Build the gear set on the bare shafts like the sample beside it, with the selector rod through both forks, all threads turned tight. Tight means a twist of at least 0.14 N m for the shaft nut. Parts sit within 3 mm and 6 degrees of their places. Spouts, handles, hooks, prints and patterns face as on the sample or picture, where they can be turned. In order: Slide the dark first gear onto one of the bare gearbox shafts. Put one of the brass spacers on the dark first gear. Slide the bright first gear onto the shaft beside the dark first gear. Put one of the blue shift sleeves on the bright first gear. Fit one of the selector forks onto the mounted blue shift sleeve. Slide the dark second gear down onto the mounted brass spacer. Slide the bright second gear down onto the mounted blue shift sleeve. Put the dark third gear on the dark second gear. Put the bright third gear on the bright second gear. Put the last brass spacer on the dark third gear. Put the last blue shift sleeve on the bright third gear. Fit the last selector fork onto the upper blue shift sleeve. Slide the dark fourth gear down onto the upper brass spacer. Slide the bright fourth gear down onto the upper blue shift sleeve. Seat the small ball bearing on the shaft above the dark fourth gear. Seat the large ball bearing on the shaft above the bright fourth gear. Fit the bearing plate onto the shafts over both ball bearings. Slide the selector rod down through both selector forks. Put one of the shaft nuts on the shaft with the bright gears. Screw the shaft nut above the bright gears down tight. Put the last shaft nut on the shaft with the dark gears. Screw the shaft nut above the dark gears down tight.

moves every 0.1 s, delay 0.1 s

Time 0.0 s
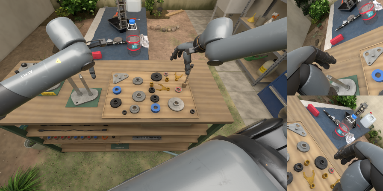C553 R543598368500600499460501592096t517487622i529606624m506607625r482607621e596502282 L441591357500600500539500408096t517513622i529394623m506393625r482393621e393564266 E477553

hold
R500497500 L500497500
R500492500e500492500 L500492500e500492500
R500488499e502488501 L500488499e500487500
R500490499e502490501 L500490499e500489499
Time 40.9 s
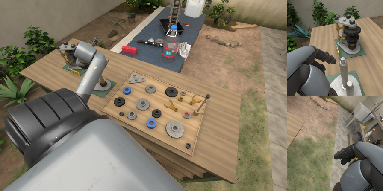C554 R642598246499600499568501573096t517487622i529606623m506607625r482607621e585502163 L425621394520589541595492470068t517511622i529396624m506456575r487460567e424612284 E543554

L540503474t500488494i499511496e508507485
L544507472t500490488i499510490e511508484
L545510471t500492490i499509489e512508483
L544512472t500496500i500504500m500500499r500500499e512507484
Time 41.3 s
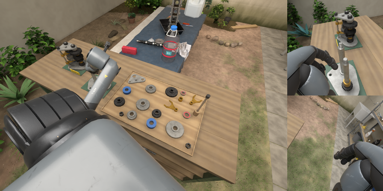C554 R642598246499600500568501573096t517487622i529606623m506607625r482607621e585502163 L441622383520589541595493470040t517492618i527415621m506456575r487460567e428615278 E543554

L544514472t500500498i500499498m500500501r500499500e512506485
L543514472500502500500t500499497i500501497m500500501r500500501e511505485
L544514471499503500500t501495498i500506497m500500499r500500499e510504485
L543515472499506500500t500500498i500500498m500499500r500501500e506502486
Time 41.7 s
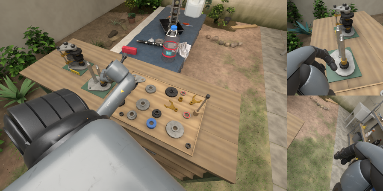C554 R642598245499600499568501573096t517487622i529606623m506607625r482607621e585502163 L461628371520589541595493470033t517488613i527419615m506457575r487459567e433618271 E543554

L543516473499510500500t500500499i500500499e502500486
L543516472499513500500t500496499i500504499m500500498r500500499e499499487
L542516473499514500500t500500499i500500499m500501500r500499500e498498489
L542516473499515500500t500496499i500503499m500501499r500499499e498499492
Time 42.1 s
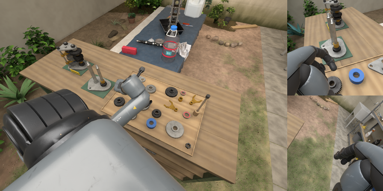C554 R642598246499600499568501573096t517487622i529606623m506607625r482607621e585502163 L482636356525590537589493455028t517484611i527423613m506456574r487460566e434618264 E543554

L542517473499515500500t500502498i500498497m500500501r500500501e499499495
L542517473499515501500t500499500i500501500e501500498
L543517473499515501500t500494499i499505498m500500498r500500498e503501500
L542518473499514500500t500502499i500499498m500500501r500500501e505502502
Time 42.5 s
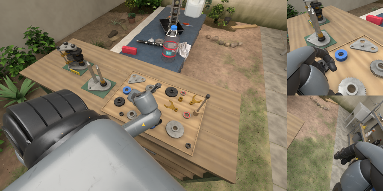C554 R642598246499600499568501573096t517487622i529606623m506607625r482607621e585502163 L499642346530590530579494439028t517484609i527423611m506456574r487460566e434618263 E543554

L542518473499514500500t500503499m500500501r500500501e506503503
L542517473499515501500e509504505
L541517474499515501500i500498500e511504505
L542519474499514500500e513504506
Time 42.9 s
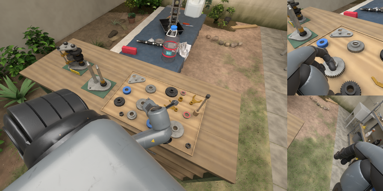C554 R642598246499600500568501573096t517487622i529606623m506607625r482607621e585502163 L518650333535591522564495423029t517485609i527422609m506456575r487460567e438619264 E543554

L541520474499514500500e514505507
L540521474500514501500e513505513
L536522477500513501500e512504520
L525521484499508500500e509502516
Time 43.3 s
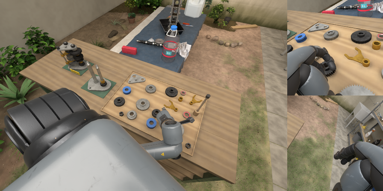C554 R642598246499600500568501573096t517487622i529606623m506607625r482607621e585502163 L536659321537592514546496411030t517486609i527422609m506456575r487460567e444621268 E543554

L513518491499503499500
L506510496
hold
L500500500500500500500
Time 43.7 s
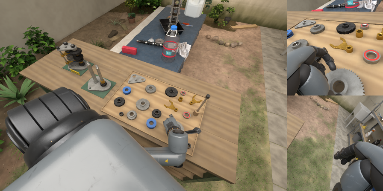C554 R642598246499600499568501573096t517487622i529606623m506607625r482607621e585502163 L544667316538592511539495408030t517486609i527422609m506456575r487460567e447622272 E543554

hold
L500501501
L500507501
L499513501
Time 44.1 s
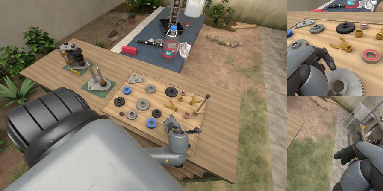C554 R642598246499600500568501573096t517487622i529606623m506607625r482607621e585502163 L544667316538592511539495408030t517486609i527422609m506456575r487460567e448622272 E543554

L499514501
L500512501
L500509500
L500506500
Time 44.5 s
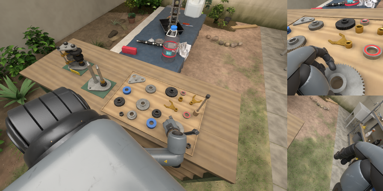C554 R642598246499600500568501573096t517487622i529606623m506607625r482607621e585502163 L544673317538592511539495408030t517486609i527422609m506456575r487460567e448622272 E543554

L500503500
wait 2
L500502500
L500503500
L500500500
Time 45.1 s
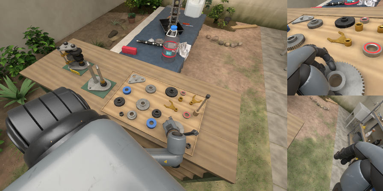C554 R642598246499600500568501573096t517487622i529606623m506607625r482607621e585502163 L544674317538592511539495408030t518486608i527421609m506456575r487460567e448622272 E543554

hold
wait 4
L499501500
L499502500t500498499i500503499
Lt499492499i499509499
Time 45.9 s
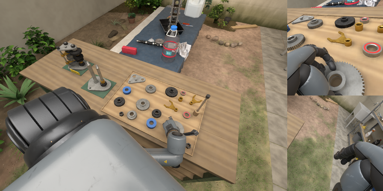C554 R642598246499600500568501573096t517487622i529606623m506607625r482607621e585502163 L544674317538592511539495408030t518486609i527421609m506456575r487460567e448622272 E543554

Lt500488499i499512500
Lt500489500i499511500
Lt501494498i500507497m500500499r500500498
Lt502485495i499515492m500500497r500500497
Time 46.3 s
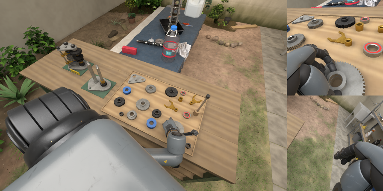C554 R642598246499600500568501573096t517487622i529606623m506607625r482607621e585502163 L544674317538592511539495408020t517479608i526428610m506456575r487460567e448622272 E543554

L501500500t503476491i499522487
L500488500t502477492m500500497r500500497
L500476502t503474490i498524487m500500497r500500497
L499464510t505473489i498525487m500500497r500500497
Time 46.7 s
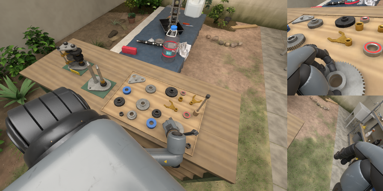C554 R642598245499600499568501573096t517487622i529606623m506607625r482607621e585502163 L544673316537592510539495408019t515478608i526429609m506456572r487460564e448622272 E543554

L495456517m500500497r500500497
L490458527i498525486m500500497r500500497e497499512
L487464537e496499517
L483470542500499500500t508474488i498525485m500500497r500499498e495498517
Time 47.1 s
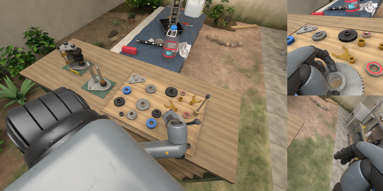C554 R642598246499600500568501573096t517487622i529606623m506607625r482607621e585502163 L542657324538592511539495408018t513478608i526429610m506456568r487460560e447622274 E543554

L479474542e493496516
L476476543501499500500e490495516
L475477541t508474488m500499498r500499499e490495515
L472479540e489495515
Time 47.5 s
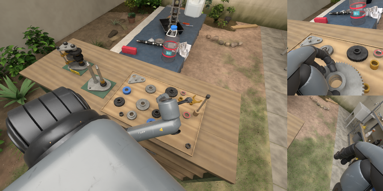C554 R642598245499600499568501573096t517487622i529606623m506607625r482607621e585502162 L533647343538592511540495408018t514478608i526429610m506456565r487459558e443621281 E543554

L470480540501499500500e487494514
L468481539e487493513
L467481538500499500500e486492512
L464482536e485491511
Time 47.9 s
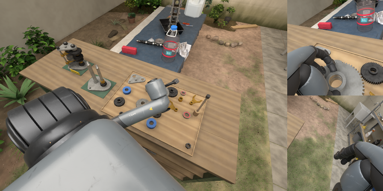C554 R642598245499600499568501573096t517487622i529606623m506607625r482607621e585502163 L521639361538592511540495409019t515477609i526429610m506455564r487458557e438618287 E543554

L463482535501499500500e485491510
L461483533e485491508
L460484532501499501500e485490508
L459485531e484490507
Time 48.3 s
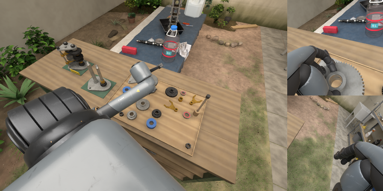C554 R642598245499600499568501573096t517487622i529606623m506607625r482607621e585502163 L503632379537592512541495409019t515477609i526429610m506455564r487458557e430613292 E543554

L457484529500499500500e484490506
L456485527500498500500e485489504
L455485525e485489503
L455486523t508474487r500499499e485489503
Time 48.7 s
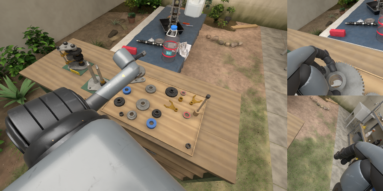C554 R642598245499600499568501573096t517487622i529606623m506607625r482607621e585502162 L486627391537592512542494410019t515477609i526429610m506455564r487458557e425609293 E543554

L452486522e485489502
L452486520501499500500e486489501
L451487519e486489501
L450489516e487489501
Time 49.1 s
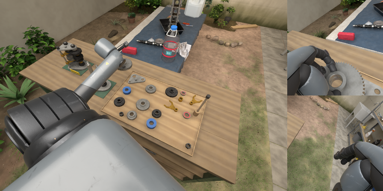C554 R642598245499600499568501573096t517487622i529606623m506607625r482607621e585502162 L466622401537592512543495410019t516478608i526429610m506455564r486457556e418605295 E543554

L449488514501499500500e487488500
L449489511e488488499
L449490509500499501500e489489500
L448492507500498501500e488489499
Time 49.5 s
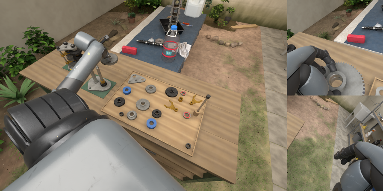C554 R642598245499600499568501573096t517487622i529606623m506607625r482607621e585502162 L444619408537592513543495410019t516478608i526429610m506455564r486457556e413600294 E543554

L449492505
L448495501
L452498498
L464502496
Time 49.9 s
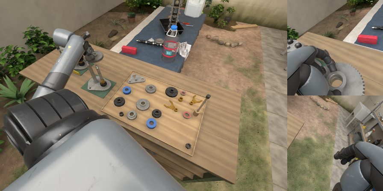C554 R642598245499600499568501573096t517487622i529606623m506607625r482607621e585501162 L421617411537592513545495411019t516478608i526429610m506455564r486457556e408595294 E543554

L478503496
L489501497
hold
hold
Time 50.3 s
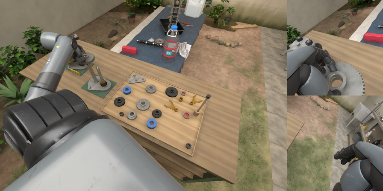C554 R642597245500600499568501573096t517487622i529606623m506607625r482607621e585502163 L409620410537592513545495411019t516478608i526429610m506455564r486457556e407594293 E543554

hold
hold
hold
L501496498t508473487i498526484
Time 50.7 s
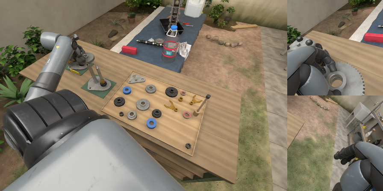C554 R642598245499600499568501573096t517487622i529606623m506607625r482607621e585501163 L409620410536592513545495411019t516478608i526429610m506455564r486457556e407594292 E543554

L501495497
hold
hold
hold
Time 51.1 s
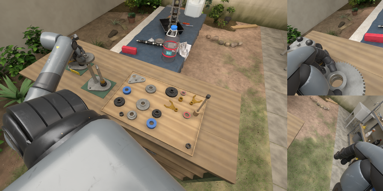C554 R642598245499600499568501573096t517487622i529606623m506607625r482607621e585501162 L409619410536592513545495411019t517478609i526429610m506455564r486457556e407594292 E543554

L500503498
L500510498
L501512498
L501511498
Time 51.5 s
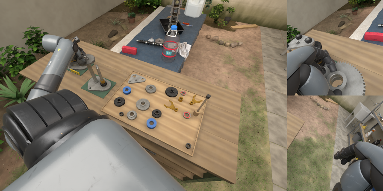C554 R642598245499600499568501573096t517487622i529606623m506607625r482607621e585502162 L409624410536592513545495411019t518478609i526429610m506455564r486457556e408595291 E543554

L500511498501500500500
L500512498
L500517498
L500526499
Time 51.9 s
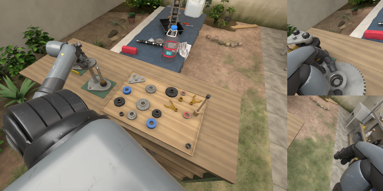C554 R642598246499600500568501573096t517487622i529606623m506607625r482607621e585502163 L409629410537592514545496411020t519478608i526429610m506455564r486457556e409597291 E543554

L500538500
L500541500
L500541499
L501540499
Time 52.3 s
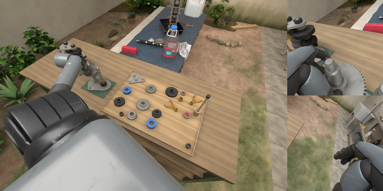C554 R642598245499600499568501573096t517487622i529606623m506607625r482607621e585502163 L409647410537592514545495411020t518478609i526429610m506455564r486457556e413601290 E543554

L501538499
L500534499
L500524499
L501514498
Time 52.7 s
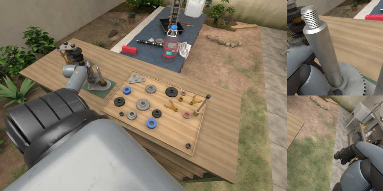C554 R642598245499600499568501573096t517487622i529606623m506607625r482607621e585501162 L409666410537592514545495411019t518478609i526429610m506455564r486457556e419605293 E543554

L501507498
L500504499
L500501499
hold
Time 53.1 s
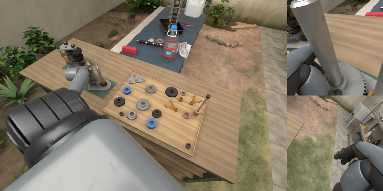C554 R642598245500600499568501573096t517487622i529606623m506607625r482607621e585502163 L409669410537592514545496411019t518478609i526429610m506455564r486457556e420606294 E543554

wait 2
L500500499
L500501499
L500503499
L500497500
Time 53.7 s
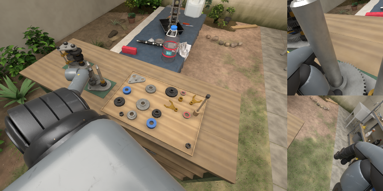C554 R642598246499600500568501573096t517487622i529606623m506607625r482607621e585502163 L409669410537592514545496411020t518478608i526429610m506455564r486457556e420606295 E543554

L500497499t505473488i498525485
hold
hold
hold
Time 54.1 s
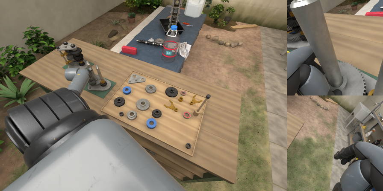C554 R642598245499600499568501573096t517487622i529606623m506607625r482607621e585502163 L409669410537592514545496411019t518478608i526429610m506455564r486457556e420606294 E543554

hold
L500497499t504478491i498521489
L501499499t501491498i499509497
L501498499t500501500i500500501
Lt500501500i500499500
L500498499t501502500i500499500
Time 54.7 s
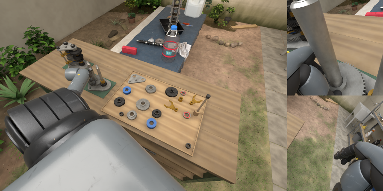C554 R642598245499600499568501573096t517487622i529606623m506607625r482607621e585502163 L409669410537592514545496411021t517479609i526428611m506455564r486457556e420606294 E543554

L500498499t501502500i500498499
L500498499t500505500i500496499m500500501r500501501
L500497499t500506500i501493499m500501505r500501505
L498489499t500504500i501495500m500500506r500503506
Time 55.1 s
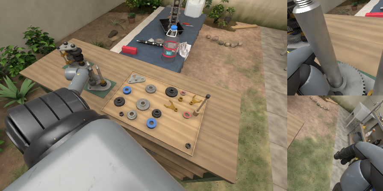C554 R642598246499600500568501573096t517487622i529606623m506607625r482607621e585502163 L409667410537592514545496411028t517484609i527423610m506456565r487458558e419606294 E543554

L496478498i500498500m500500506r500502507
L495465497m500500506r500501505
L494456497i500501500m500501505r500500504
L495451498
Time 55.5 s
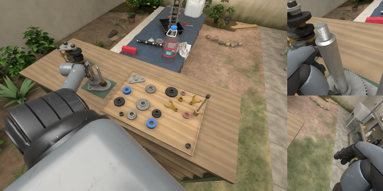C554 R642598246499600499568501573096t517487622i529606623m506607625r482607621e585502163 L407656409536592514545496411031t518486609i527421610m506456572r487460565e416604291 E543554

L495450498
L495453498m500500501r500500501
L495455498
L496465499
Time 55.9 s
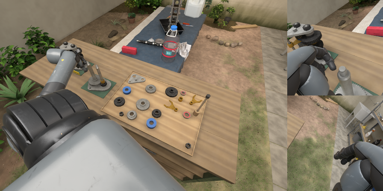C554 R642598246499600500568501573096t517487622i529606623m506607625r482607621e585502163 L405634408536592514545496411030t518486609i527421610m506457575r487460567e410599289 E543554

L497475499
L499488499
L499496500
hold
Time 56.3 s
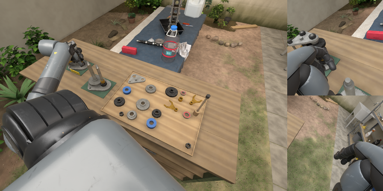C554 R642598246499600500568501573096t517487622i529606623m506607625r482607621e585502163 L404625407536592514545496411030t518486609i527421610m506456575r487460567e407596289 E543554

hold
hold
hold
L500501501
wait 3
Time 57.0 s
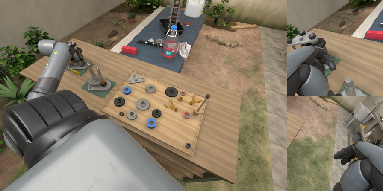C554 R642598246499600500568501573096t517487622i529606623m506607625r482607621e585502163 L404626408536592514545496411030t518486609i527421610m506456575r487460567e407596290 E543554

L500500500i500499501
Lt499503506i500494508
Lt499512513i501485514
Lt499522513i501481513
Lt500523507i501481505
hold
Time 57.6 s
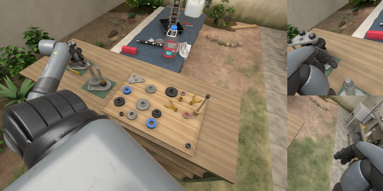C554 R642598246499600500568501573096t517487622i529606623m506607625r482607621e585502163 L404626408536592514545496411050t516498621i528405624m506456575r487460567e407596290 E543554

hold
hold
hold
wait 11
L504490499t500490501i499504501
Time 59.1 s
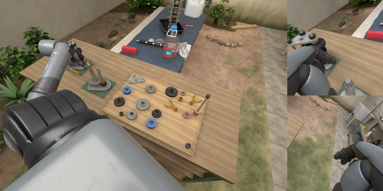C554 R642598246499600500568501573096t517487622i529606623m506607625r482607621e585502163 L404626408536592514545496411070t517513622i529395624m506456575r487460567e407596290 E543554

L511481497t500489502i499510501
L524479493500499499500i499511501
L537482489t500493500i499510500
L545489486500499499500t500495500i499505500e503506490
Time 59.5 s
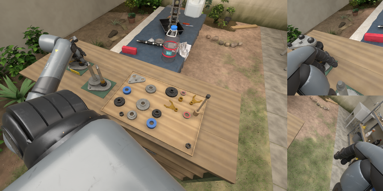C554 R642598246499600499568501573096t517487622i529606623m506607625r482607621e585502163 L412618405537592515546496411055t517502624i528406625m506456575r487460567e407596288 E543554

L548497485t501500500i500501500e505508490
L547503486500500499500t500490500i499510500m500500499r500500499e508511492
L547508487500499498500t500499500i500501500m500499500r500500499e510514493
L545514488t500490500i499508500m500500499e512514492
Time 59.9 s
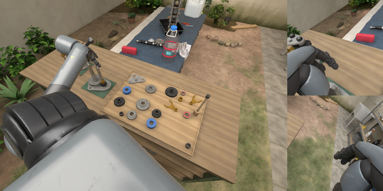C554 R642598246499600500568501573096t517487622i529606623m506607625r482607621e585502163 L432618399538591515547495412044t517495624i527414625m506456575r487460566e409600284 E543554

L544520487500500499500t500503500i501496500m500500501r500500501e514514492
L541525487501500499500r500500501e515515490
L539529488501499498500e516515490
L535534490
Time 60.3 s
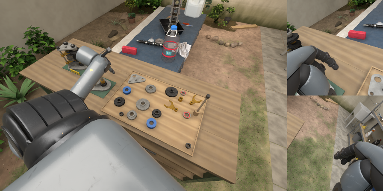C554 R642598246499600499568501573096t517487622i529606623m506607625r482607621e585501163 L451627393539590517548496412045t517496624i527411625m506456575r487460567e415606280 E543554

L530540491500499499500
L523544492500499499500
L518545494500499499500
L513545496500499499500
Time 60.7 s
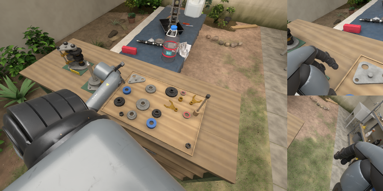C554 R642598246499600499568501573096t517487622i529606623m506607625r482607621e585501163 L464645390540590518550495413047t517497624i527410625m506456575r487460567e423613276 E543554

L508544497
L504535498501500499500e508504495
L502524499
L500512499
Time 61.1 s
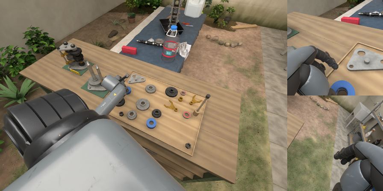C554 R642598246499600500568501573096t517487622i529606623m506607625r482607621e585501163 L467662389541589518550495414047t517497624i527410625m506456575r487460567e429616273 E543554

hold
L500500500
hold
L500501500
L500507499
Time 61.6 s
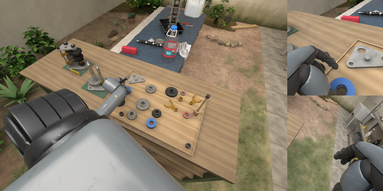C554 R642598246499600500568501573096t517487622i529606623m506607625r482607621e585502163 L467664389541589519550495414047t517497624i527410625m506456575r487460567e430617272 E543554

L500515498
L500518499
L500517499
L500513499
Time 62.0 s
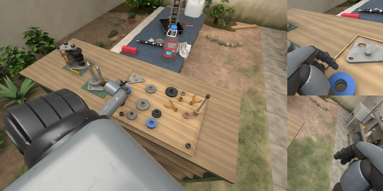C554 R642598246499600500568501573096t517487622i529606623m506607625r482607621e585502163 L467671388541589519550495414047t517497624i527410625m506456575r487460567e433618272 E543554

L500508500
L499504500
L500501500
hold
